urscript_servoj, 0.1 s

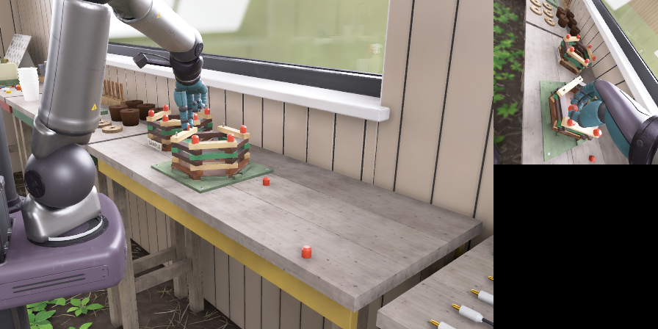R joints 50 21 96 114 -2 34 -31, 355 287 150, 0 2 -100, 31 95 2, 9, tips 16 39 124, 22 65 125, 4 61 125, -10 40 66, -22 39 60. Torso joints 516. Base. Camera 91 -819 422, 34 88 -32, 93 -36 -1
servoj([0.8769, 0.3647, 1.6685, 1.9962, -0.0382, 0.5949, -0.5413])
rq_move(231)
set_thumb([0.016, 0.039, 0.124])
set_index([0.022, 0.065, 0.125])
set_middle([0.004, 0.061, 0.125])
set_ring([-0.010, 0.040, 0.066])
set_little([-0.022, 0.039, 0.060])
set_torso([0.516])
set_base([0.000, 0.000, 0.0000])

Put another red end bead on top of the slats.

servoj([0.5741, 0.3145, 1.4600, 1.9473, -0.0348, 0.5304, -0.4523])
rq_move(255)
set_thumb([0.016, 0.052, 0.119])
set_index([0.021, 0.057, 0.123])
set_middle([0.004, 0.056, 0.123])
set_little([-0.021, 0.039, 0.060])
